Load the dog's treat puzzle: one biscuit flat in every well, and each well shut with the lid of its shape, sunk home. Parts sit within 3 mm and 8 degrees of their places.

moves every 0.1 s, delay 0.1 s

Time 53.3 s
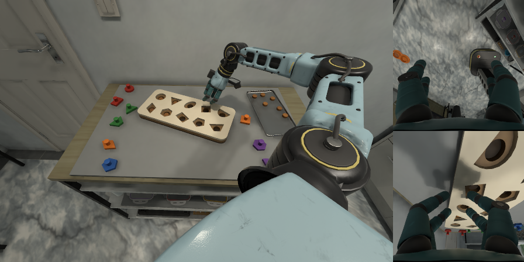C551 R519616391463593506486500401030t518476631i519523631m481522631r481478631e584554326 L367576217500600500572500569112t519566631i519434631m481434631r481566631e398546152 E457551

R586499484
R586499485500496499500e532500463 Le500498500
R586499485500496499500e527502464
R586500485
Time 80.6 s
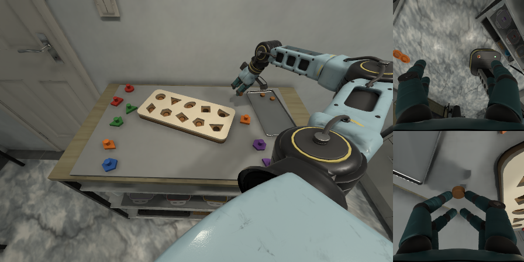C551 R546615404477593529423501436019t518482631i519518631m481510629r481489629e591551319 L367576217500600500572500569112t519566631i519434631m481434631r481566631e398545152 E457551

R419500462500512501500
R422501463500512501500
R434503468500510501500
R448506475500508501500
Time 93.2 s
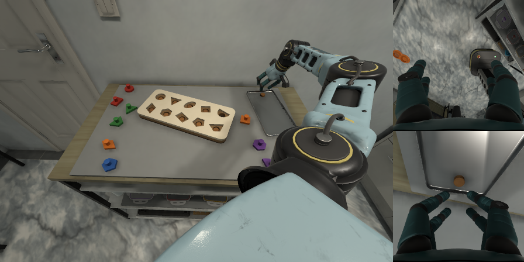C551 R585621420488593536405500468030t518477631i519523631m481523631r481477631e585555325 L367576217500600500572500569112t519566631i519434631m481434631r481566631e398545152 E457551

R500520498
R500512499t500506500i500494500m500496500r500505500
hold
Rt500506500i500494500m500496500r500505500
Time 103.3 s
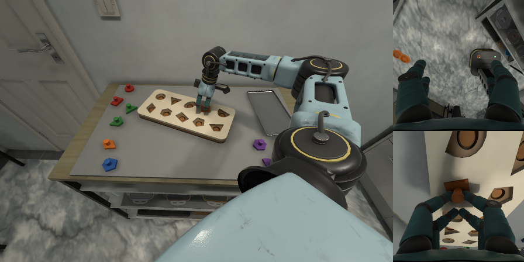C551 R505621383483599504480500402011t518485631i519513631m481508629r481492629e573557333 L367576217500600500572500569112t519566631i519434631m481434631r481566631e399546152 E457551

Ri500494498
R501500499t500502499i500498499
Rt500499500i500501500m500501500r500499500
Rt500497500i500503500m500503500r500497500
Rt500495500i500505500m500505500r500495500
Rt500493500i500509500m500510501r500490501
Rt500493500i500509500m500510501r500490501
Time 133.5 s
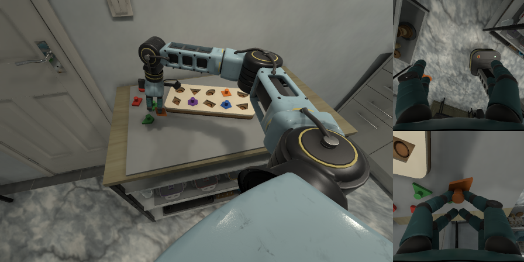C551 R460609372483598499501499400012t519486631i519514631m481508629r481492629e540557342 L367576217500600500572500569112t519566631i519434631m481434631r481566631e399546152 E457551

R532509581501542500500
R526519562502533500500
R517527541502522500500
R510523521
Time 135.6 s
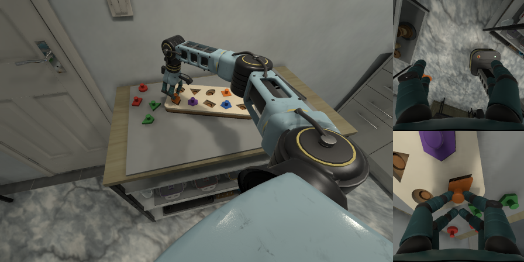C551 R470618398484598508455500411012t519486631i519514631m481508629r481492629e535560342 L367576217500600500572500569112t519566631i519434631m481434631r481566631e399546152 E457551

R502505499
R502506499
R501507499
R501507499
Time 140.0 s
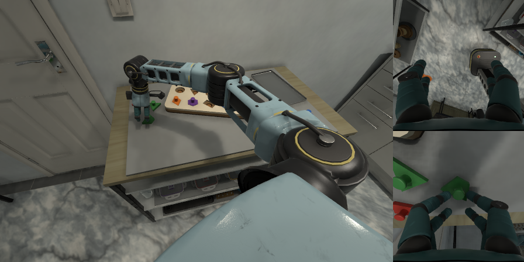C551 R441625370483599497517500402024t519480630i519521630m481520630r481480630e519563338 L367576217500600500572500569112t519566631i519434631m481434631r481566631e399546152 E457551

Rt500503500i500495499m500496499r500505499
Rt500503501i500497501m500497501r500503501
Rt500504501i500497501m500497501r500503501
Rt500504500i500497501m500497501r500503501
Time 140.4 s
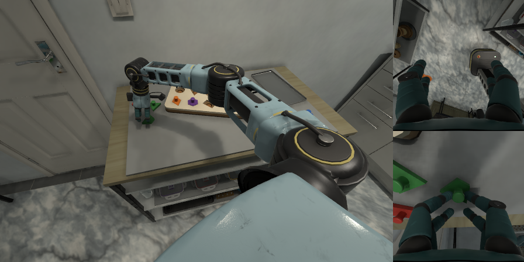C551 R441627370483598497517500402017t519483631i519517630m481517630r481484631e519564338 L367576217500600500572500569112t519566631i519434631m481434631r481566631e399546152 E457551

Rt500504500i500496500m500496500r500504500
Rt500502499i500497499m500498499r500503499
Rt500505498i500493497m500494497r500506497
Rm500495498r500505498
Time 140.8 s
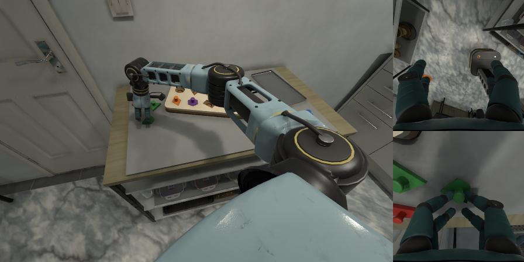C551 R441627370483598497517500401013t519486631i519515631m481513630r481488630e519564338 L367576217500600500572500569112t519566631i519434631m481434631r481566631e399546152 E457551

R501498500m500495499r500505499
R501488500
R503476500t500505499
R510458501500502500500
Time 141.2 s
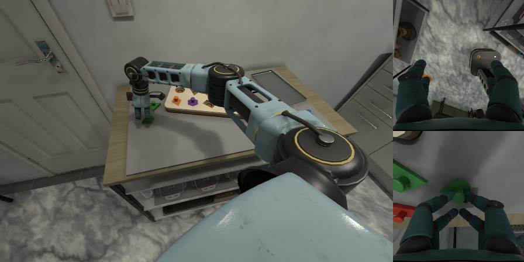C551 R441624370483598497517500401012t519487631i519515631m481508629r481492629e519563338 L367576217500600500572500569112t519566631i519434631m481434631r481566631e399546152 E457551

R522447503500505500500
R542453507500511500500
R562467511500516500500
R577483514499520500500
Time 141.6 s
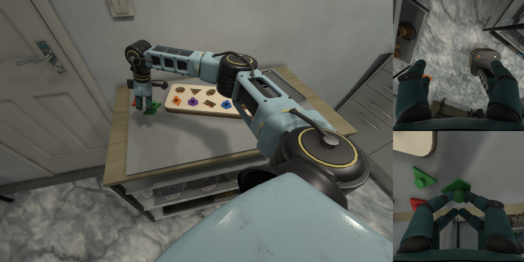C551 R450611372483598499509501400012t519487631i519515631m481508629r481492629e530557342 L367576217500600500572500569112t519566631i519434631m481434631r481566631e399546152 E457551

R584493515499522500500
R587497515499522500500
R588499515499522499500
R588499515499522499500
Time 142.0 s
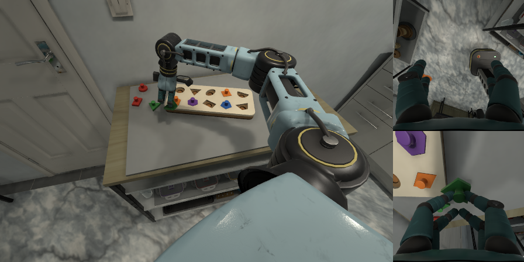C551 R471609376482598503489500401012t519487631i519515631m481508629r481492629e548557342 L367576217500600500572500569112t519566631i519434631m481434631r481566631e399546152 E457551

R589500515499523499500
R589500515499523499500
R589500515500523499500
R589500515500523499500
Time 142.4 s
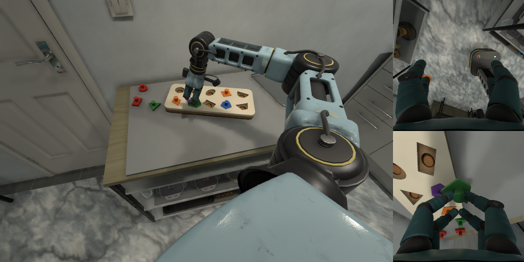C551 R501609382483598507463500407012t519487631i519515631m481508629r481492629e572555334 L367576217500600500572500569112t519566631i519434631m481434631r481566631e399546152 E457551

R589499515500523500500
R589499514499523500500
R588500514499522499500
R586504514500522499500
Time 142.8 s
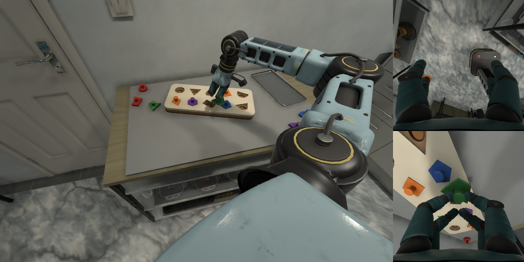C551 R524609386485598510444500417012t519487631i519515631m481508629r481492629e583553326 L367576217500600500572500569112t519566631i519434631m481434631r481566631e399546152 E457551

R580509512500520499500e525495475
R563519509500516499500e517499482
R541525505
R521523502500506499500
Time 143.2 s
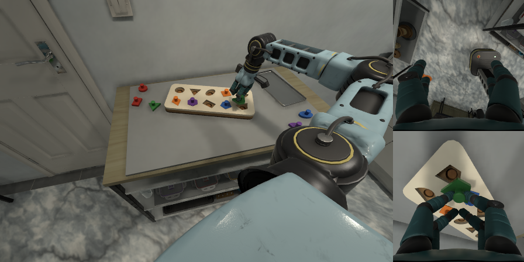C551 R548614391487598512428499430012t519487631i519515631m481508629r481492629e592551318 L367576217500600500572500569112t519566631i519434631m481434631r481566631e398546152 E457551

hold
hold
R502501499
hold
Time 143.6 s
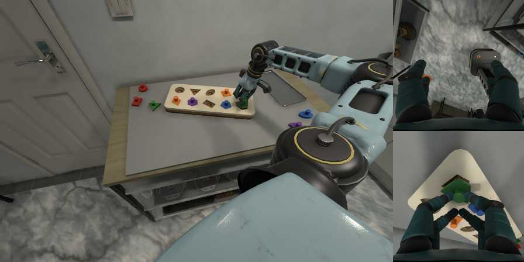C551 R550617391489599512427500432012t519487631i519515631m481508629r481492629e592551317 L367576217500600500572500569112t519566631i519434631m481434631r481566631e399545152 E457551

hold
hold
R501501499501500500500
R501503498
R502504498
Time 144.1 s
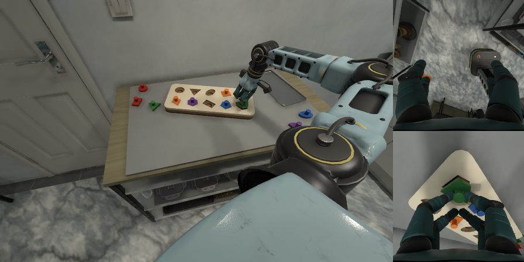C551 R551618391489599513427500432012t519487631i519515631m481508629r481492629e593551317 L367576217500600500572500569112t519566631i519434631m481434631r481566631e399545152 E457551

R501504499501500500500
R501504499
R501505499
R500507499
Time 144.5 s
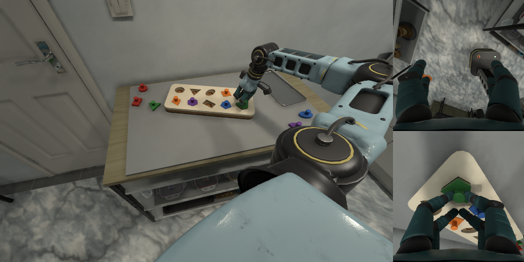C551 R551619391489598514427501432012t519487631i519515631m481508629r481492629e593551317 L367576217500600500572500569112t519566631i519434631m481434631r481566631e399545152 E457551

R500507499
R500507499
R501506499
hold
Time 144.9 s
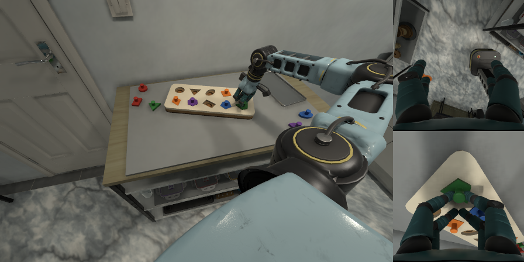C551 R551621391489598514427501432012t519487631i519515631m481508629r481492629e592551317 L367576217500600500572500569112t519566631i519434631m481434631r481566631e399545152 E457551

hold
hold
hold
hold
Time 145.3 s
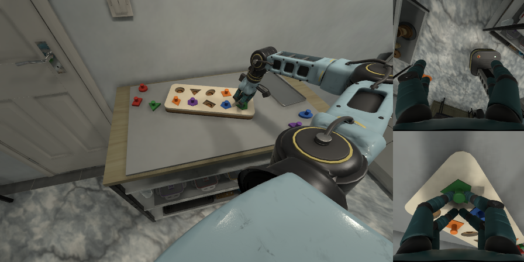C551 R551622391489598514427501432011t519488631i519515631m481508629r481492629e592551318 L367576217500600500572500569112t519566631i519434631m481434631r481566631e399546152 E457551

hold
Ri500494499
R500500500t500502500i500497500
Rt500499500i500501500m500501500r500499500
Rt500497500i500503500m500503500r500497500
Rt500495499i500505499m500505500r500495500
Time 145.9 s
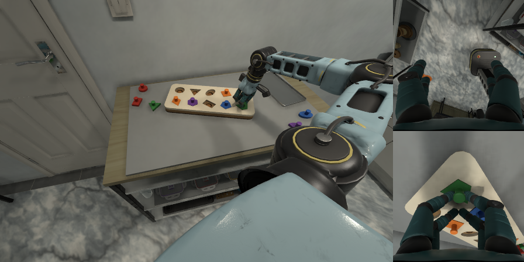C551 R551622391489598514427501432012t519487631i519516631m481508629r481492629e592551318 L367576217500600500572500569112t519566631i519434631m481434631r481566631e399545152 E457551

Rt500492500i500508500m500510501r500490501
Rt500491500i500509500m500509501r500490501
Rt500493500i500509500m500508501r500492501
Rt500495500i500504501m500505501
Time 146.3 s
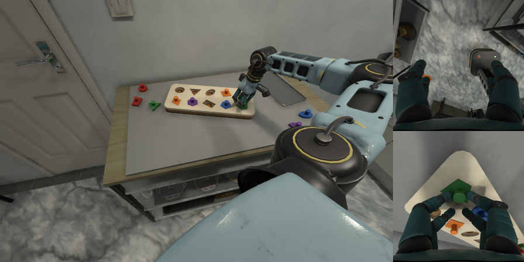C551 R551622391489598514427501432028t519479631i519524631m481517630r481483630e592551317 L367576217500600500572500569112t519566631i519434631m481434631r481566631e399545152 E457551

R501499499t500495501i500498501m500504501r500496501
R501495499
R501490499499500501500t500498500
R501483499t500501500i500498500
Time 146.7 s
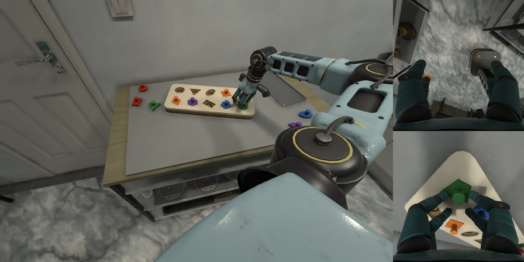C551 R551621391489598514427501432034t519474631i519524631m481521631r481479631e593551317 L367576217500600500572500569112t519566631i519434631m481434631r481566631e399545152 E457551

R502478498499499501500t500503500m500501500
R512477492500492500500t500503500
R525479484500484500500
R543485474500473500500
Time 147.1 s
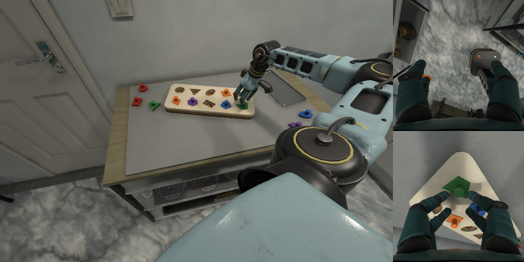C551 R552615390488598513429500430030t519476631i519523631m481522631r481478631e595550314 L367576217500600500572500569112t519566631i519434631m481434631r481566631e399545152 E457551

R556491466500465500500t500501500e524497461
R565496461500459500500
R570498458500456500500
R572500456499455500500
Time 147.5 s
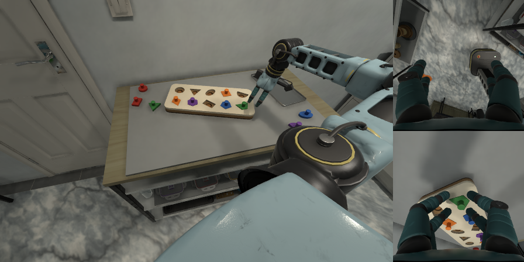C551 R566613382485598509452501412029t519477631i519523631m481522631r481478631e600549306 L367576217500600500572500569112t519566631i519434631m481434631r481566631e399546152 E457551

R573500455499454500500e514499461
R573502456500455500500e511500466
R570505458500457500500e508501471
R559510465500464500500e506504478
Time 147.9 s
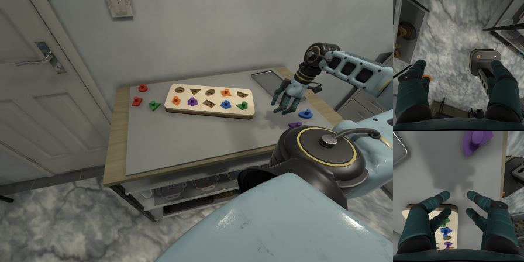C551 R590613368482598500503501400029t519478631i519523631m481522631r481478631e606549291 L366576217500600500572500569112t519566631i519434631m481434631r481566631e398545152 E457551

R544514473499473499500
R527512483499483499500
hold
hold
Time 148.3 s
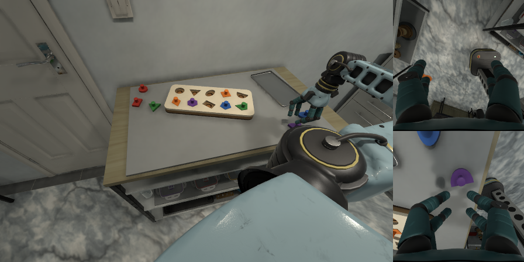C551 R603617360483598495530500405029t519478631i519523631m481522631r481478631e606551288 L366577217500600500573500569112t519566631i519434631m481434631r481566631e398546152 E457551

hold
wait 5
R499499500
hold
hold
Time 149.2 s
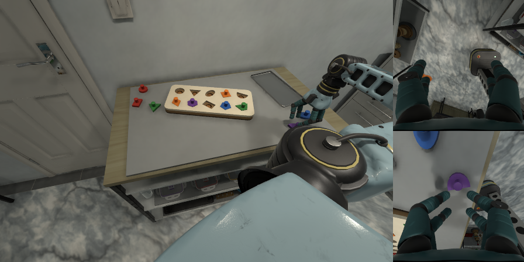C551 R604618359484598494533499406029t519478631i519523631m481522631r481478631e606551288 L366577217500600500572500569112t519566631i519434631m481434631r481566631e398546152 E457551

R500500500
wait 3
R501509500
R501519500
R501526500
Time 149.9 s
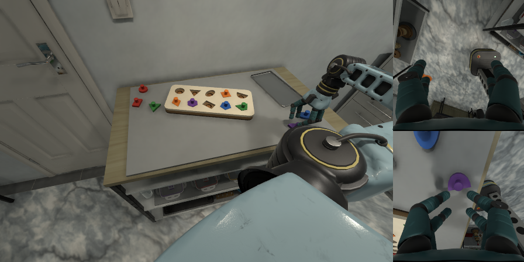C551 R604620360484598494533499406029t519478631i519523631m481522631r481478631e606551289 L367577217500600500572500569112t519566631i519434631m481434631r481566631e398546152 E457551

R501526500t500501500i500498500m500499500r500502500
R501520499501500500500t500504499i500493498m500494498r500507498
R500513499t500505500i500495500m500495500r500505500
R500507499t500505500i500495500m500491500r500505500
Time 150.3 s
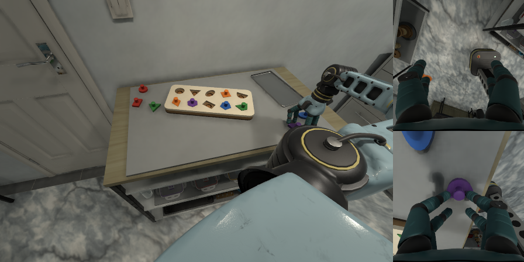C551 R605627360484598494533499406023t519480631i519519631m481520630r481481631e606553290 L366577217500600500572500569112t519566631i519434631m481434631r481566631e398546152 E457551

Rt500504501i500496501m500497501r500503501
Rt500505500i500495500m500496500r500504500
Rt500503500i500497500m500499500r500502500
Rt500504498i500494498m500494498r500506498
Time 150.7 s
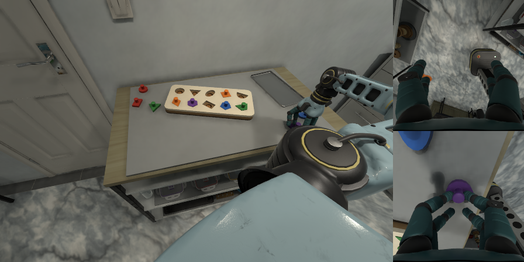C551 R605628360484598494533500406014t519485631i519515631m481515631r481485631e606553290 L366577217500600500572500569112t519566631i519434631m481434631r481566631e398546152 E457551

R500498499t500504498i500493497m500493498r500506498
R500487499t500505498i500492497m500493498r500506498
R499473500500502500500t500504499e501495495
R493456507500510500500e501494496
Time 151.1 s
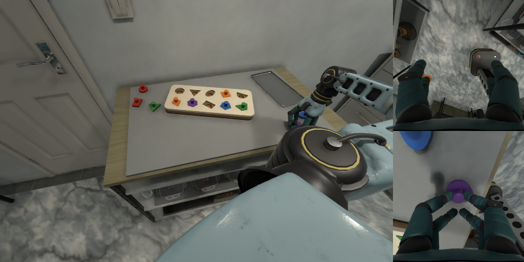C551 R604625360484599494533500405012t519486631i519514631m481508629r481492629e606552289 L366577217500600500572500569112t519566631i519434631m481434631r481566631e398546152 E457551

R485447515500521500500
R474455528500536500500
R465470538500548500500
R459485546500557501500e492496528
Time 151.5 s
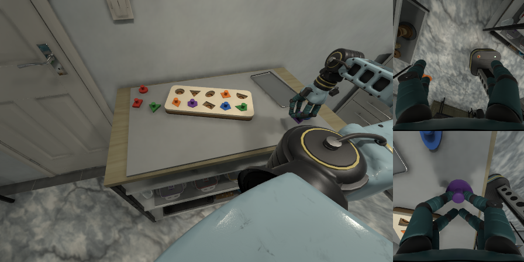C551 R600614365483599498511500401012t519486631i519514631m481507629r481492629e606551289 L366578217500600500572500569112t519566631i519434631m481434631r481566631e398547152 E457551

R457494549500561501500e490499531
R458498549500563501500e488502534
R459498548500563501500
R460499548501563500500
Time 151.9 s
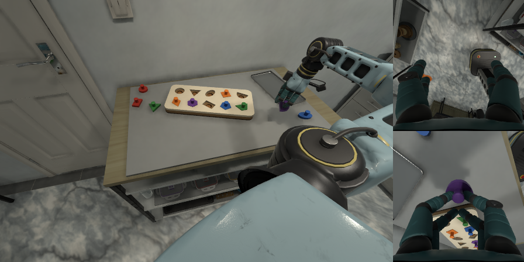C551 R587611380485599508450500413012t519486631i519514631m481507629r481492629e603549298 L367577217500600500572500569112t519566631i519434631m481434631r481566631e398546152 E457551

R461499547501563500500
R462499546501564500500
R462499544501564500500
R463499543501564500500
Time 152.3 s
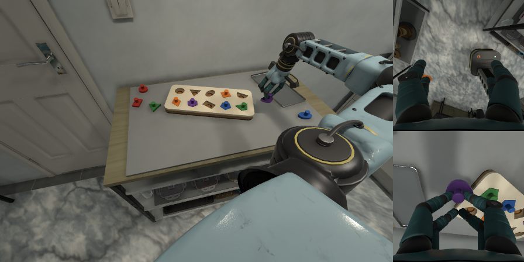C551 R576610394494599515408500462012t519486631i519514631m481507629r481492629e597549310 L367577217500600500572500569112t519566631i519434631m481434631r481566631e398546152 E457551

R463500541501564500500
R464503539501563500500
R465508536501559499500
R473518528501547499500
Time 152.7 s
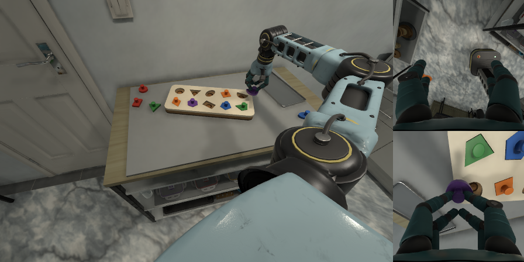C551 R564611408505599515406500534012t519486631i519514631m481507629r481492629e583553327 L367577217500600500572500569112t519566631i519434631m481434631r481566631e399546152 E457551

R481526518501533499500
R490524509501519499500
hold
hold
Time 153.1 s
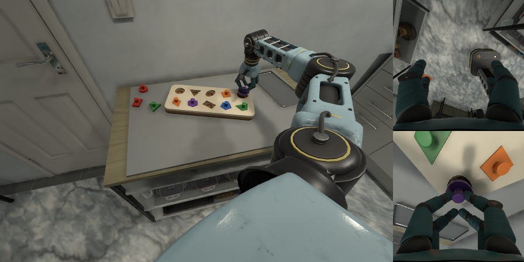C551 R559618413510599513419500559012t519486631i519514631m481507629r481492629e575556332 L367577217500600500572500569112t519566631i519434631m481434631r481566631e399546151 E457551

hold
R500500499501500500500
hold
hold
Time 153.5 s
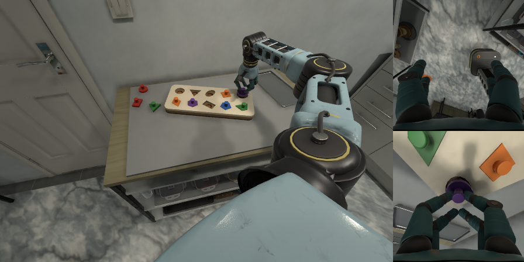C551 R559619413511598514420500560012t519486631i519514631m481507629r481492629e575557332 L367577217500600500572500569112t519566631i519434631m481434631r481566631e399546151 E457551

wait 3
R501498499
hold
hold
R501500498
R501502497
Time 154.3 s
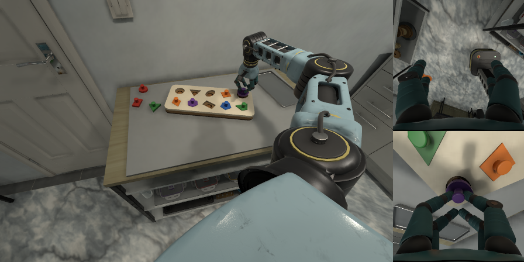C551 R559619413511598514420500560012t519486631i519514631m481507629r481492629e575557332 L367577217500600500572500569112t519566631i519434631m481434631r481566631e399546152 E457551

R501504497
R501504497
R500504498
R500505499
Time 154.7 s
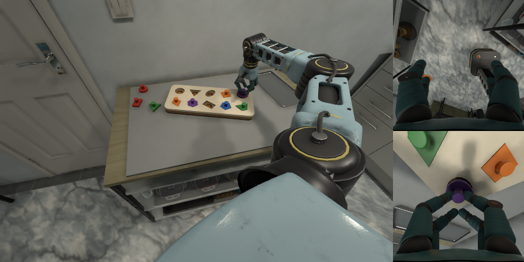C551 R559620413511598514420500560012t519486631i519514631m481507629r481492629e575557332 L367577217500600500572500569112t519566631i519434631m481434631r481566631e399546152 E457551

R500506499
R500507499
R501507498
R501506498
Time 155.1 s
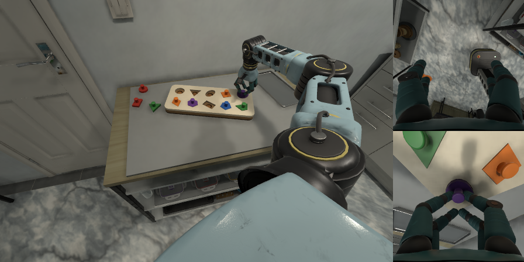C551 R559622413511598514420500560012t519486631i519514631m481507629r481492629e575557332 L367577217500600500572500569112t519566631i519434631m481434631r481566631e399546152 E457551

hold
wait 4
Rt500502499i500497499
R501499499t500500501i500501500
Rt500498500i500502500m500502500r500498500
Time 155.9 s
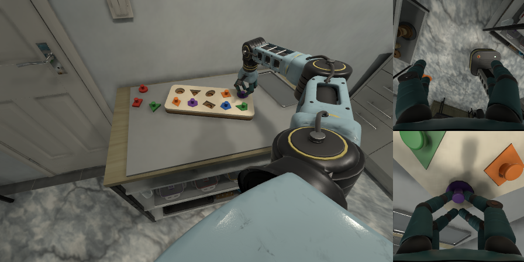C551 R559623413510598514420500560012t519486631i519515631m481507629r481492629e575557332 L367577217500600500572500569112t519566631i519434631m481434631r481566631e399546152 E457551

Rt500496500i500504500m500505500r500495500
Rt500493500i500506500m500510501r500491501
Rt500494500m500510502r500490502
Rm500509502
